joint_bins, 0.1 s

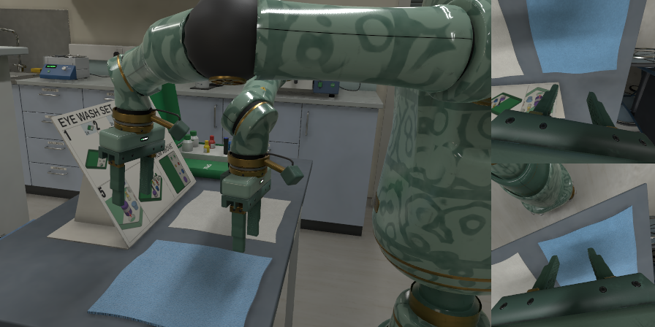R joints 92 -10 -107 81 -117 87 -103, 375 118 912, -1 0 -100, 17 98 0, 55. L joints 99 21 -107 72 119 -85 57, 584 128 975, 9 -3 -100, 31 95 0, 55. Torso joints 357. Base. Camera 249 758 1249, 19 -94 -30, -98 -21 3

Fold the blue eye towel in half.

128 124 127 123 129 127 120 127 123 126 125 123 129 129 138 127 128 128 128 128
